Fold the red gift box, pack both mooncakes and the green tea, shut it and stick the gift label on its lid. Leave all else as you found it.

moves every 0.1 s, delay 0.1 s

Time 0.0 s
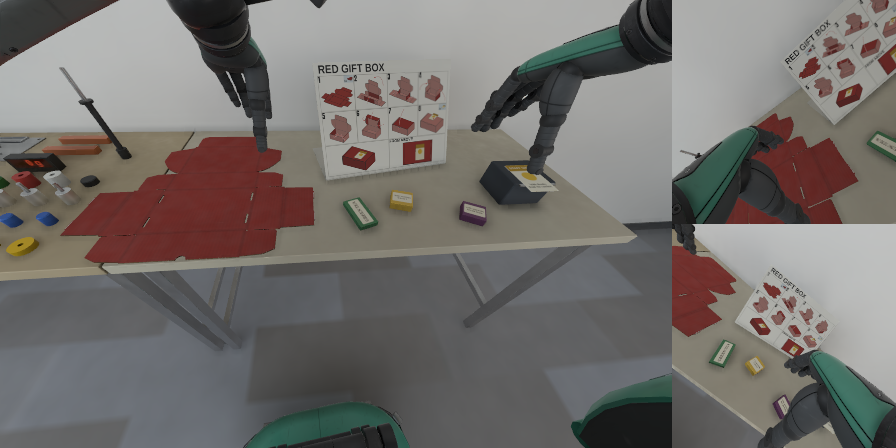C548 R559536324500600499483501598096t515488623i521606624m504606625r487607622l472604602e622507241 L468540341499600500517500402096t515512623i521394624m504394625r487393622l472396602e405522274 E490536

hold
B500503500
B500512498
B501524497
R496498499 B501536495
L494500499 B501546494
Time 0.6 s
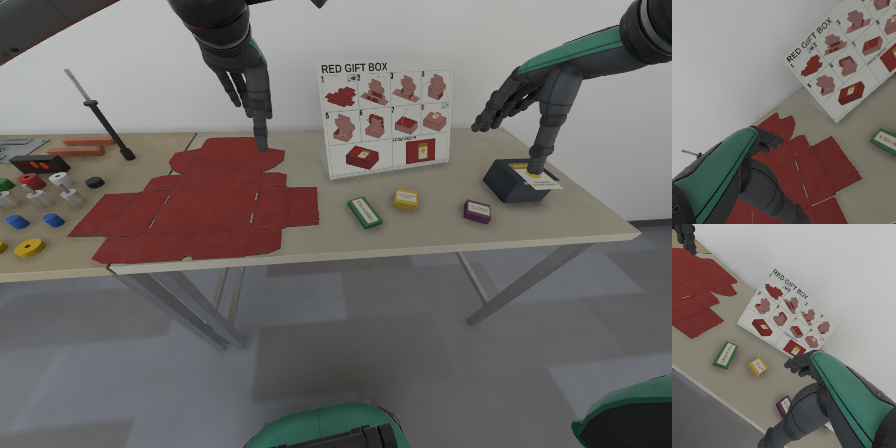C548 R559536324500600499483501598096t515488623i521606624m504606625r487607622l472604602e621507241 L468540341499600500517500402096t515512623i521394624m504394625r487393622l472396602e404522274 E490536

B501554493
B502560493
B502563492
B502565491
B502564491
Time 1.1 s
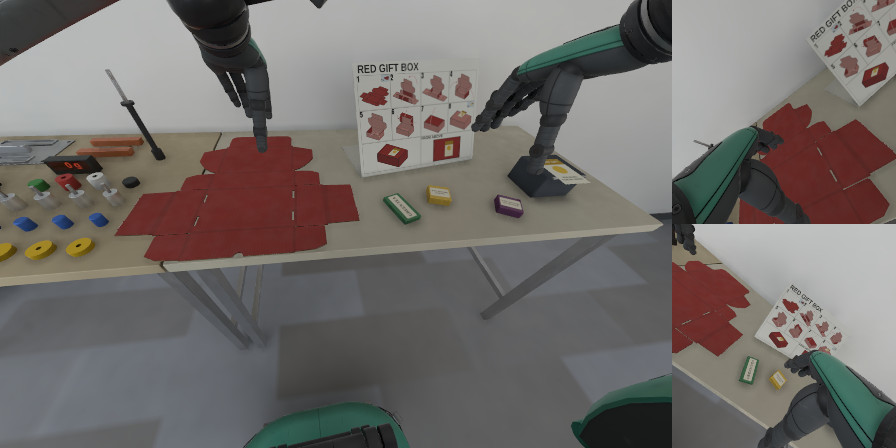C548 R559536324500600499483501598096t515488623i521606624m504606625r487607622l472604602e622507241 L468540341499600500517500402096t515512623i521394624m504394625r487393622l472396602e405522274 E490536

B502561492
B502555493
B501548494
B501539495
B501528497
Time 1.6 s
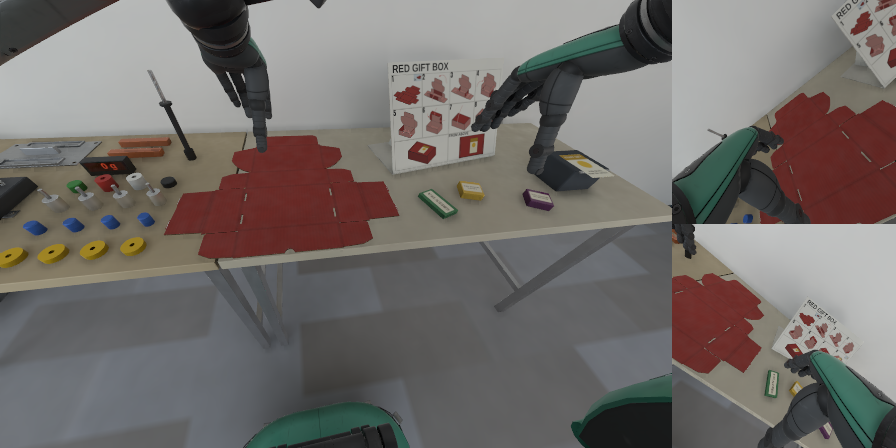C548 R559535324500600499483501598096t515488623i521606624m504606625r487607622l472604602e623507241 L468540341500600500517500402096t515512623i521394624m504394625r487393622l472396602e406522274 E490536

B500515498
hold
hold
hold
hold
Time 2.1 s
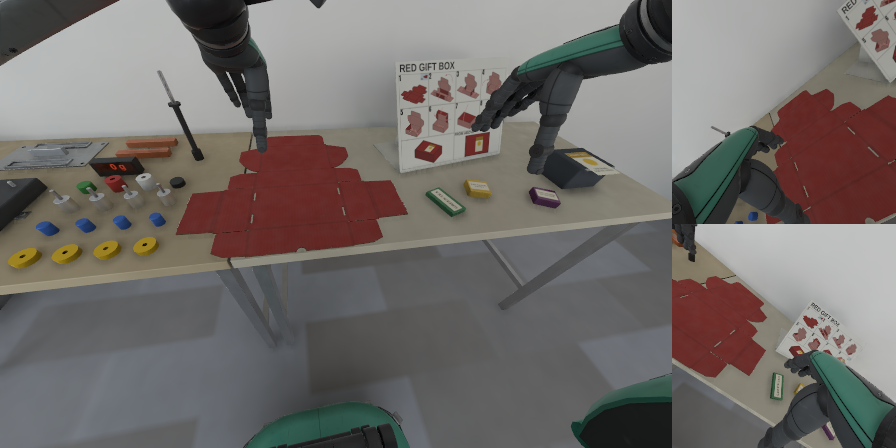C548 R559536324500600499483501599096t515488623i521606624m504606625r487607622l472604602e621507241 L468540341499600500517500402096t515512623i521394624m504394625r487393622l472396602e404522274 E490536

hold
hold
hold
hold
hold
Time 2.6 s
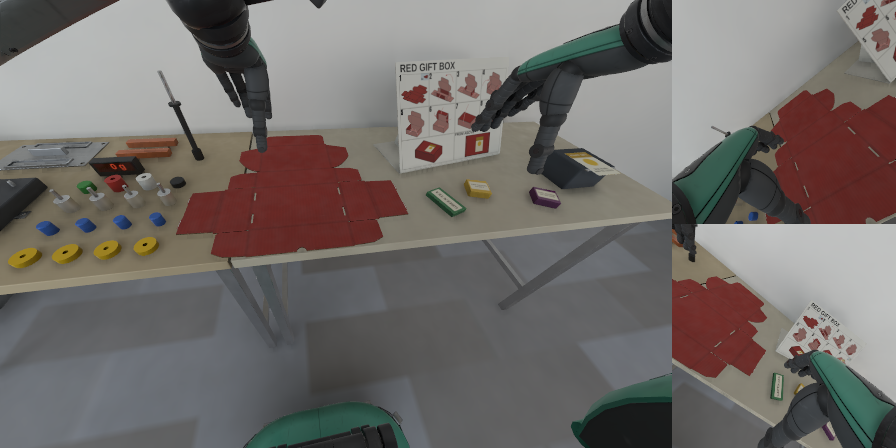C548 R559536324500600499483501598096t515488623i521606624m504606625r487607622l472604602e622507241 L468540341499600500517500402096t515512623i521394624m504394625r487393622l472396602e405522274 E490536

hold
hold
R500494499e501499501 L500493499e504506502
R501484498501500500500e502493501 L500483498501500500500e509508502
R501476498e502482500 L501475498e514504501
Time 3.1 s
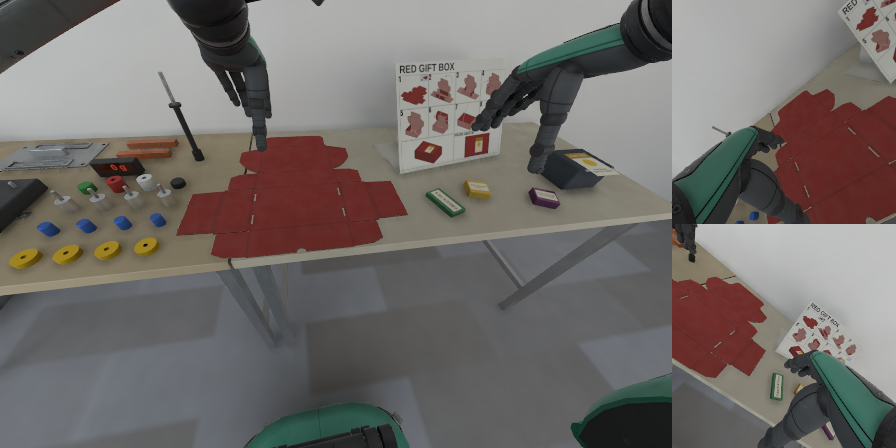C547 R559535325500600500483500598096t515488623i521606624m504606625r487607622l472604602e622508242 L468539342499600500517500402096t515512623i521394624m504394625r487393622l472396602e407526275 E490536

R500473498e500472498 L500473498e516499499
R500475499e499469497 L500476499e516498499
R500479501e499471497 L499481501e516499498
R500487502499500500500e499475498 L500489502e515501497
R499496502e500486500 L500498502499500500500e513508499
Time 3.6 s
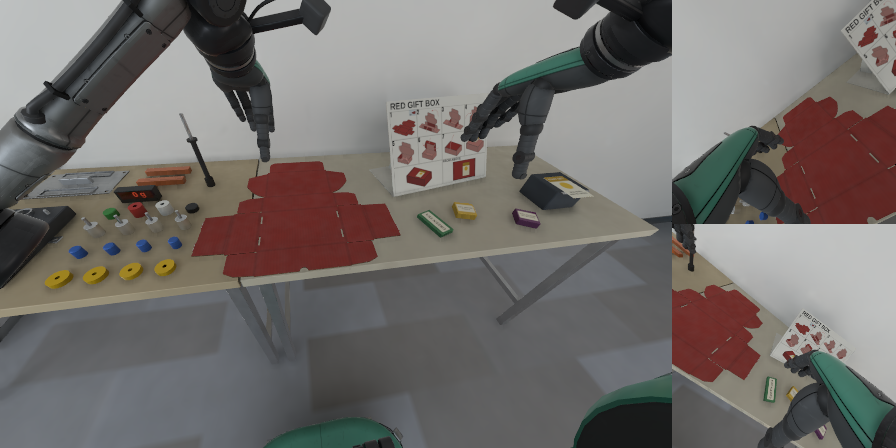C544 R558538331500600500482500598096t515488623i521606624m504606625r487607622l472604602e621509247 L467543348499600501517501402096t515512623i521394624m504394625r487393622l472396602e414540281 E490536

L500502501e508509501
hold
R500498501
hold
E502502
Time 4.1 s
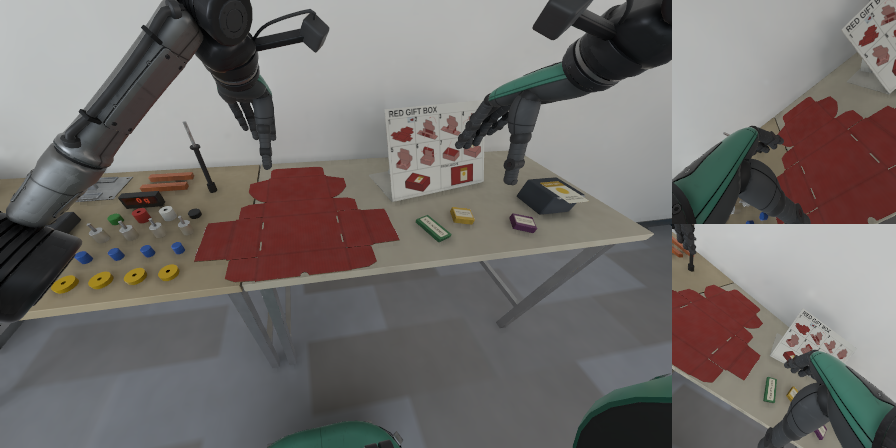C544 R558539332500600499482501598096t515488623i521606624m504606625r487607622l472604602e621509248 L467544349500600500517500402096t515512623i521394624m504394625r487393622l472396602e415543281 E490536

E514513
E532530
E543541
E537535
hold
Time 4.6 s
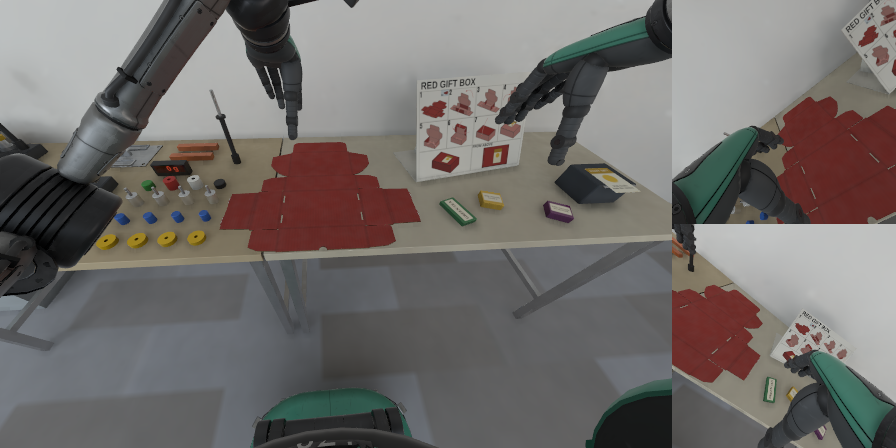C551 R572536325500600499496501600096t515488623i521606624m504606625r487607622l472604602e622506233 L484541354499600500504500400096t515512623i521394624m504394625r487393622l472396602e424540294 E498543

hold
hold
hold
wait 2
L488516507
L475532514499500500500
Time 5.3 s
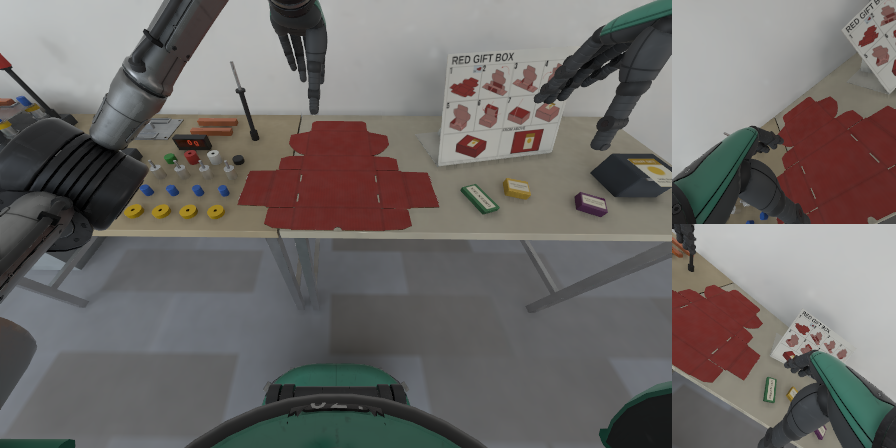C553 R575536323500600499499501600096t515488623i521606624m504606625r487607622l472604602e623505229 L488540355499600500500500400096t515512623i521394624m504394625r487393622l472396602e426540297 E500545

L469540518
L469539518499500500500
L470539518499500500500
L470539517499500500500
L470539517499500500500
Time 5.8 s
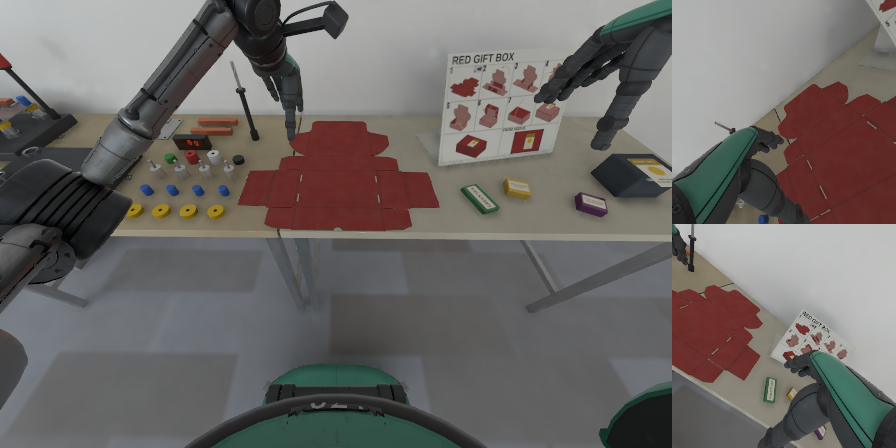C553 R575536323500600499499501600096t515488623i521606624m504606625r487607622l472604602e623505229 L474559363499600498500498400096t515512623i521394624m504394625r488393622l472396602e416550291 E500545

L470539517
L470539517499499500500
L470539517e489508490
L470539518499500500500
L470539517499500500500
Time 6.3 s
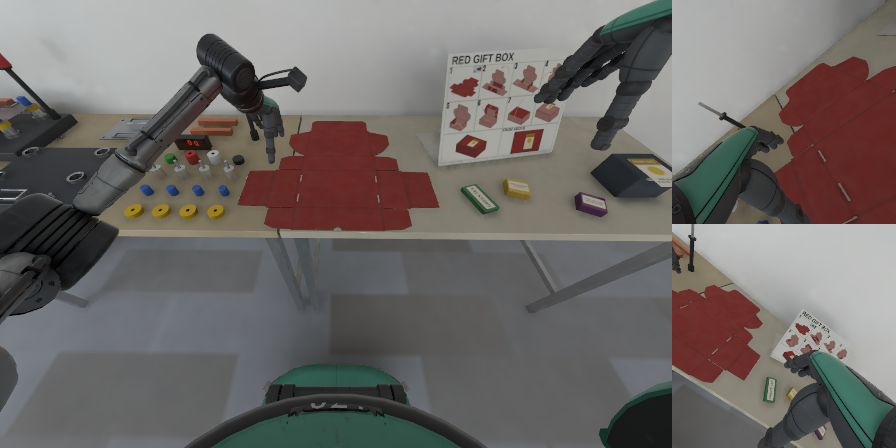C553 R575536323500600500499500600096t515488623i521606624m504606625r487607622l472604602e623505229 L457582373499600495500495400096t515512623i521394624m504394625r487393622l472396602e408557285 E500545

L471540517499500500500
L472537516499500500500
L483523510
L494508503
hold
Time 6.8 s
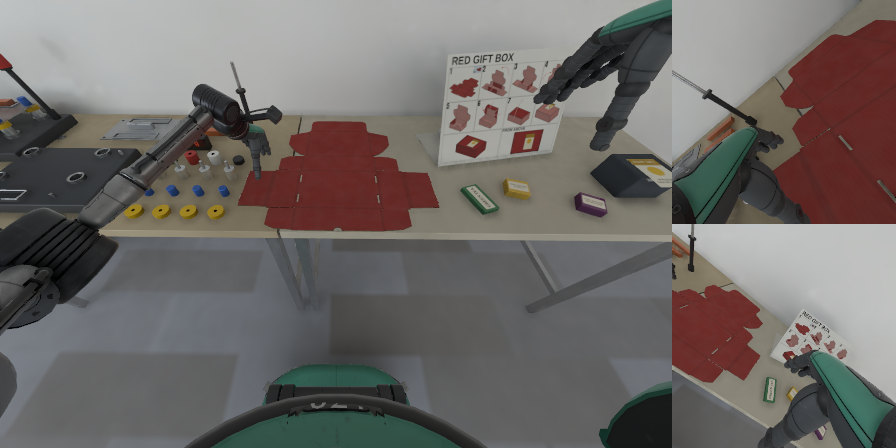C553 R575536323500600499499501600096t515488623i521606624m504606625r487607622l472604602e623505229 L444599380500600493500493400096t515512623i521394624m504394625r487393622l472396602e408560283 E500545

hold
hold
R500500500
R501500501
R505499503501501501500 L500499500
R511498507503502502500
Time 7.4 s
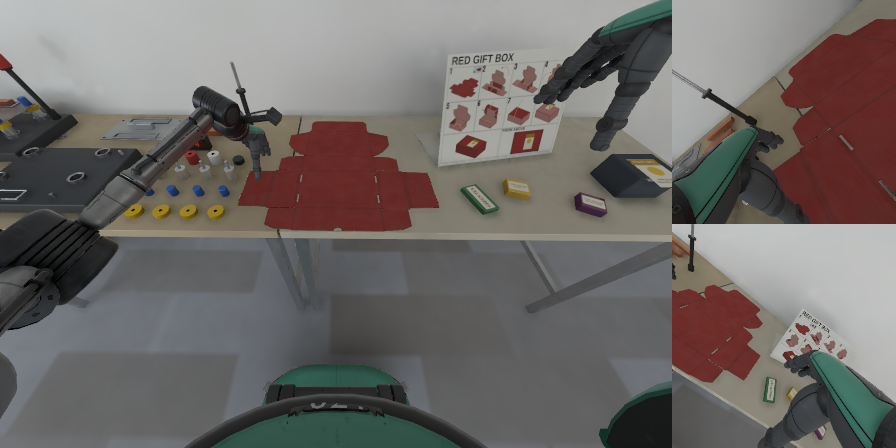C553 R575536323500600500500500600096t515488623i521606624m504606625r487607622l472604602e623506229 L444599380500600493500493400096t515512623i521394624m504394625r487393622l472396602e408560283 E500545

R516497511504503502500
R522498514505503503500e506524504
R526500517506504504500e507533506
R531504520506505504500e506537508
R534508523506506504500
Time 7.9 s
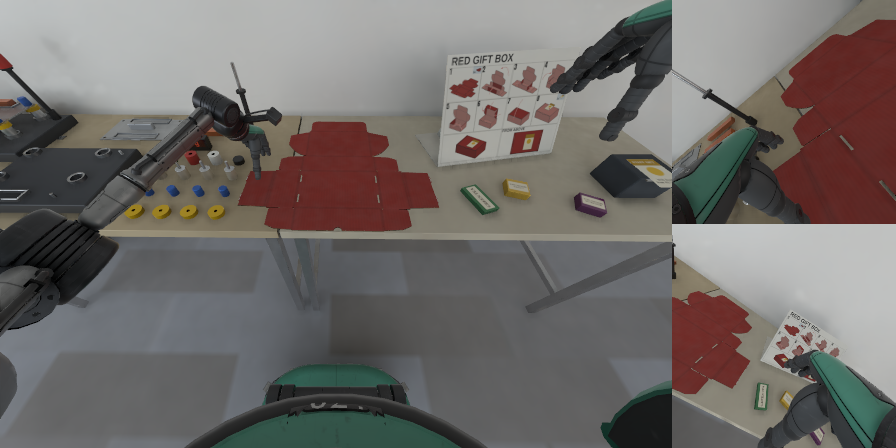C553 R586535331494599508506492599096t515488623i521606624m504606625r487607622l472604602e626519231 L444599380500600493500493400096t515512623i521394624m504394625r487393622l472396602e408560283 E500545

R535514525505507504500
R534520526505507504500e498546516
R531528527504507504500e494554521
R525536530502506504500e488555527
R518543532499505503500e483550529
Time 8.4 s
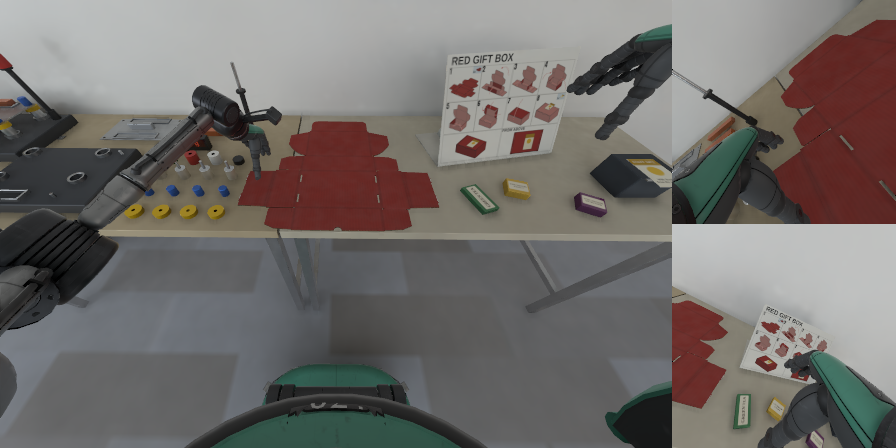C553 R603545345488598518519485597096t515488623i521606624m504606625r487607622l472604602e624543241 L444599380500600493500493400096t515512623i521394624m504394625r487393622l472396602e408560283 E500545

R508548533498504503500e478547531
R496552534497503502500e473544532
R485553533496501501500e467540534
R473552533495499500500e463535535
R463549532494497498500e460529535
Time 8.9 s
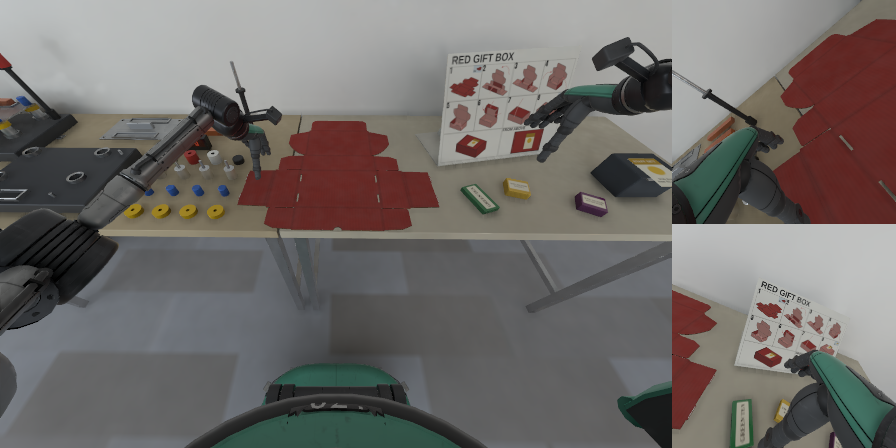C553 R603571361484598513524491597096t515488623i521606624m504606625r487607622l472604602e609565258 L444599380499600493500493400096t515512623i521394624m504394625r487393622l472396602e408560283 E500545

R454545530494495497500e457524534
R448538527494494496500e456519532
R444531523494493496500e456514529
R443525519495493495500e458510525
R445518516496492494500e461505521
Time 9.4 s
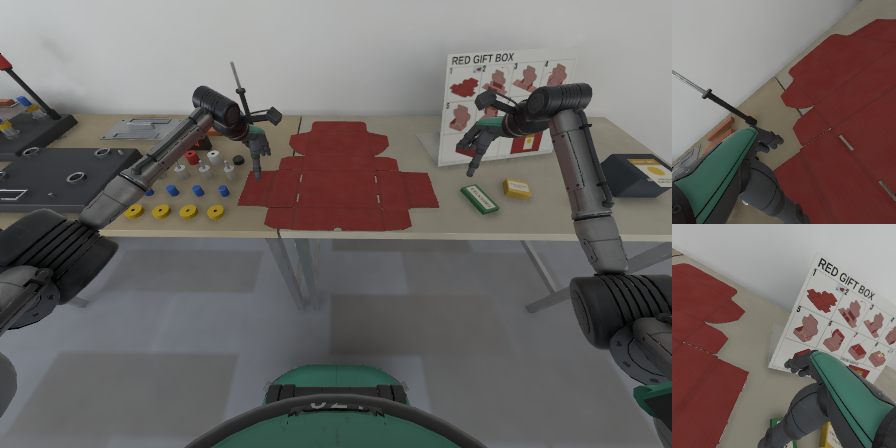C553 R579592375488599500514502599096t515488623i521606624m504606625r487607622l472604602e586574274 L444599380499600493500493400096t515512623i521394624m504394625r487393622l472396602e408560283 E500545

R450514512497492494500e465503518
R455509509498493495500e469501514
R462506507498495496500e474500511
R471503505499496497500e480499508
R480502502499496498500e486500505
